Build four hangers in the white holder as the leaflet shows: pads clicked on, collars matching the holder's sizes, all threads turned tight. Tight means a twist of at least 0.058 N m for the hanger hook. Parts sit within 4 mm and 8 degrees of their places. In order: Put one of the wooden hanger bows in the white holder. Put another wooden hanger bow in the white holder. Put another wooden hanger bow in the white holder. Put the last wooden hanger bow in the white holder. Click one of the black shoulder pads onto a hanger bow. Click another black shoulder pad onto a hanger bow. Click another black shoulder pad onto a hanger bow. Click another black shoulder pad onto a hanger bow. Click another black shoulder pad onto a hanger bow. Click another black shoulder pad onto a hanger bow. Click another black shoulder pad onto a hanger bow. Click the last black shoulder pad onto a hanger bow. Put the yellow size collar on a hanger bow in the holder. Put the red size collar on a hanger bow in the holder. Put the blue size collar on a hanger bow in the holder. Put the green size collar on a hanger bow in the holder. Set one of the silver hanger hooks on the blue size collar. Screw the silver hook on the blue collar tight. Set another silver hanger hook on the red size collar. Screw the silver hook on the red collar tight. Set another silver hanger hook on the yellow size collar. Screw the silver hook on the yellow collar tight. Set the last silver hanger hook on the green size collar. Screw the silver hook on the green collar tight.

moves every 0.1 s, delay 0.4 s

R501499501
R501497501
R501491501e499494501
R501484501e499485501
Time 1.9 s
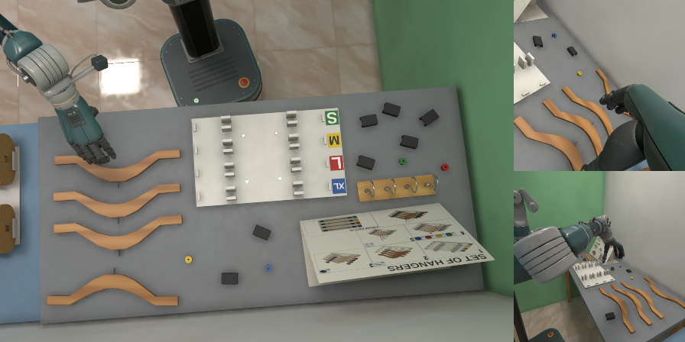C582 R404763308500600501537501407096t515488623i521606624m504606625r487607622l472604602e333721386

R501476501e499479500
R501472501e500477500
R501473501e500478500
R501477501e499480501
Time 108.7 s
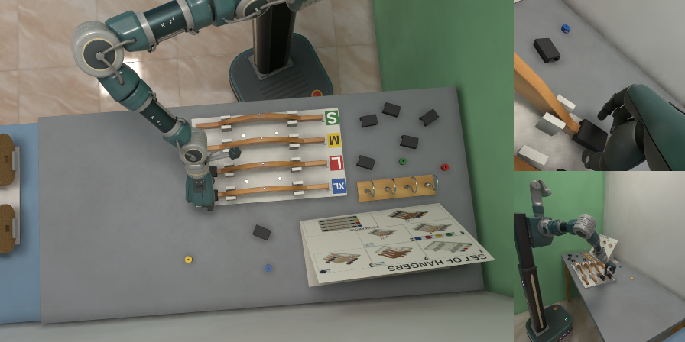C582 R463822278501600500507500400031t515516624i515579625m507543569r490541560l478540554e415717343

R546498474500516500500r500500501
R547506474500516500500e533592474
R546513475500516500500e547579471
R544515476500514501500
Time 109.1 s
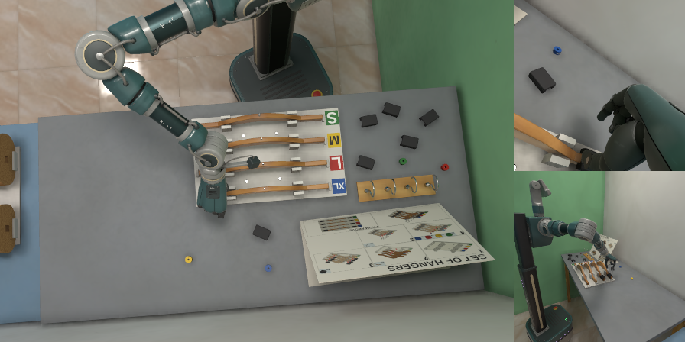C582 R475812272500600500494500400030t515516624i515577625m507544573r490540565l479539559e416722342

R535519483500511501500
R524520488499508501500
R511517495499504500500
R504512499
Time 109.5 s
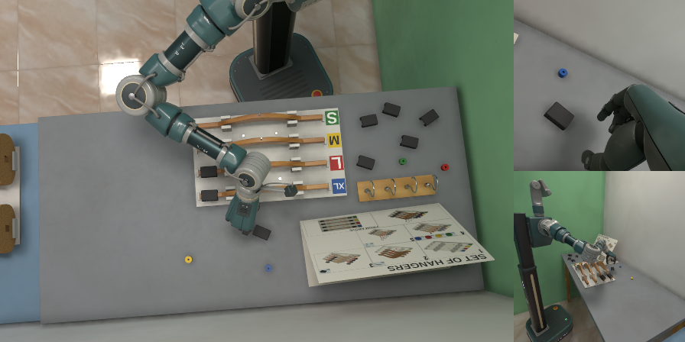C582 R494815260501600500471501404030t515516624i515577625m507543574r490540566l479539559e428759332

R500506501
hold
hold
hold
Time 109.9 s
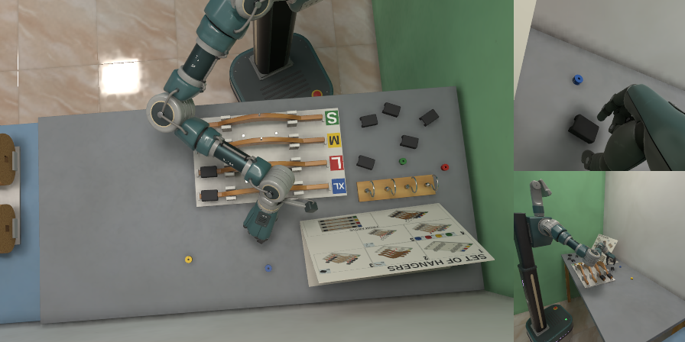C582 R503822256500600500462500407030t515516624i515577625m507543574r490540566l479539559e442772326

R499503498
R498507494500501500500
R497512491
R497514490
R498515494
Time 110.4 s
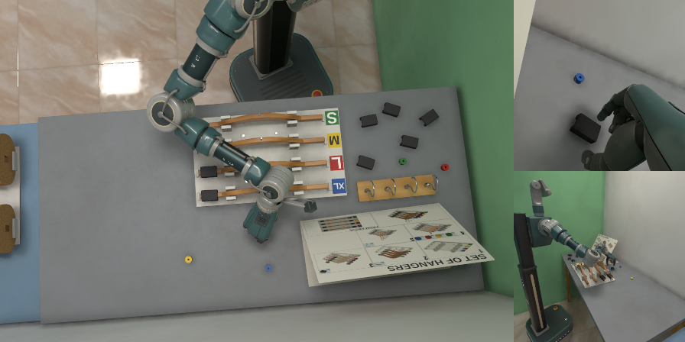C582 R502823255500600500463500407030t515516624i515577625m507543574r490540566l479539559e443773327

R499514498
R500511501
R500508501
hold
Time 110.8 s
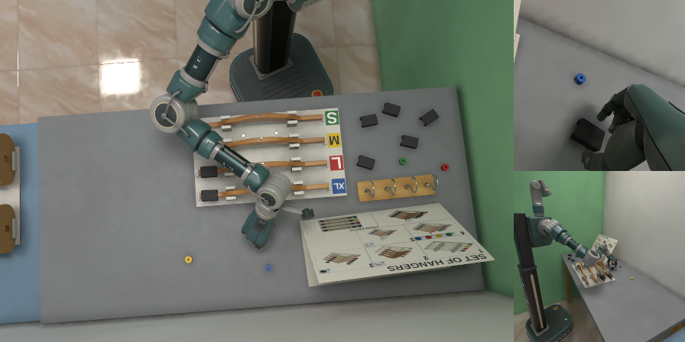C582 R501829251500600500462500408030t515516624i515577625m507543574r490540566l479539559e444774326

hold
hold
hold
R501499501t500502500i500498500
